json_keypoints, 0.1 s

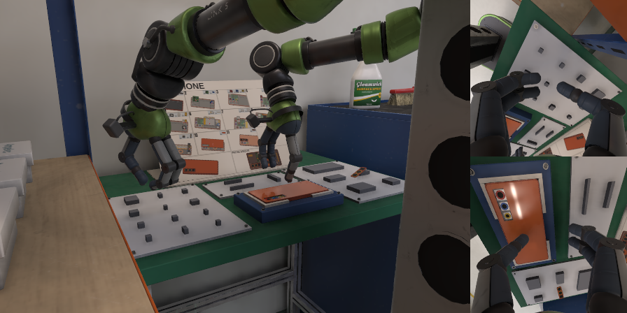R 337 3 68, 14 0 -99, 99 0 14, 63, tips 0 -41 146, 12 39 146, -12 39 147. L 296 300 85, 0 0 -100, 87 49 0, 22, tips 0 20 130, 12 -19 131, -12 -19 131. Base. Camera -282 428 271, 87 -44 -23, -46 -89 -2
{"right": {"points": [320.1, 2.7, 187.0, 296.2, 3.2, 62.4, 378.1, 3.1, 74.1], "thumb": [0.0, -40.9, 146.3], "index": [11.5, 39.0, 146.4], "middle": [-11.5, 38.8, 146.6]}, "left": {"points": [295.7, 300.1, 205.3, 314.1, 310.5, 85.3, 277.3, 289.5, 85.3], "thumb": [0.0, 20.3, 129.7], "index": [11.5, -19.0, 130.6], "middle": [-11.5, -19.2, 130.5]}, "base": [0.0, 0.0, 0.000]}

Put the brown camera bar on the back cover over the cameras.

{"right": {"points": [319.4, 2.8, 190.4, 295.6, 3.2, 65.7, 377.5, 3.2, 77.5], "thumb": [0.0, -40.8, 145.2], "index": [11.5, 39.5, 146.4], "middle": [-11.5, 39.2, 146.6]}, "left": {"points": [296.1, 300.3, 204.9, 314.5, 310.7, 84.9, 277.6, 289.8, 84.9], "thumb": [0.0, 21.0, 129.7], "index": [11.5, -19.1, 130.5], "middle": [-11.5, -19.3, 130.4]}, "base": [-0.1, -0.1, 0.000]}
